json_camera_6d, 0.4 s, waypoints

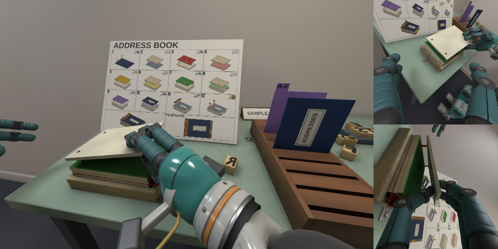R -76 35 239, -69 -31 65, -10 -85 -51, 0, tips 0 -8 144, 12 8 146, -12 8 146. L -284 23 233, 79 19 58, 57 11 -81, 126, tips 0 75 145, 12 -74 147, -12 -74 147. Base. Head 6 27. Camera 232, 0 -89 -45
{"right": {"position": [-0.076, 0.035, 0.239], "rotation": [-0.714, 0.418, -0.561, -0.096, -0.853, -0.513], "gripper": 0.000, "thumb": [0.000, -0.008, 0.144], "index": [0.012, 0.008, 0.146], "middle": [-0.012, 0.008, 0.146]}, "left": {"position": [-0.284, 0.023, 0.233], "rotation": [0.222, -0.975, 0.023, 0.574, 0.112, -0.811], "gripper": 0.126, "thumb": [0.000, 0.075, 0.145], "index": [0.012, -0.074, 0.147], "middle": [-0.012, -0.074, 0.147]}, "base": [0.000, 0.000, 0.000], "head": [0.111, 0.466]}

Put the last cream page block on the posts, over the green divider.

{"right": {"position": [-0.076, 0.038, 0.240], "rotation": [-0.713, 0.418, -0.563, -0.096, -0.853, -0.513], "gripper": 0.000, "thumb": [0.000, 0.017, 0.129], "index": [0.012, -0.017, 0.132], "middle": [-0.012, -0.018, 0.130]}, "left": {"position": [-0.284, 0.023, 0.233], "rotation": [0.222, -0.975, 0.023, 0.574, 0.112, -0.811], "gripper": 0.126, "thumb": [0.000, 0.075, 0.145], "index": [0.012, -0.074, 0.147], "middle": [-0.012, -0.074, 0.147]}, "base": [0.000, 0.000, 0.000], "head": [0.112, 0.466]}
